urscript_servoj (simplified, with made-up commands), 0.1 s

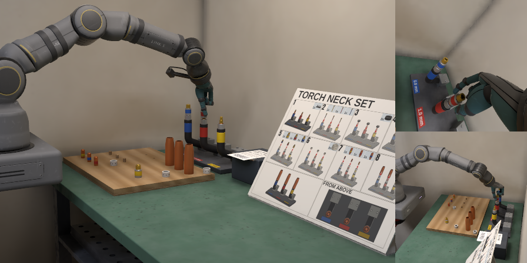R joints -13 54 -19 56 49 44 -53, 678 99 164, 1 2 -100, 85 52 2, 7, tips 1 26 105, 25 52 106, 6 37 59. Torso joints 570. Base. Camera -169 -1265 396, 51 84 -18, 86 -52 1
servoj([-0.2227, 0.9498, -0.3336, 0.9860, 0.8465, 0.7617, -0.9320])
rq_move(234)
set_thumb([0.001, 0.026, 0.105])
set_index([0.025, 0.052, 0.106])
set_middle([0.006, 0.037, 0.059])
set_torso([0.570])
set_base([0.000, 0.000, 0.0000])

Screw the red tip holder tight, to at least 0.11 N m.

rq_move(255)
set_thumb([0.007, 0.038, 0.104])
set_index([0.020, 0.041, 0.104])
set_base([0.000, 0.000, -0.0003])
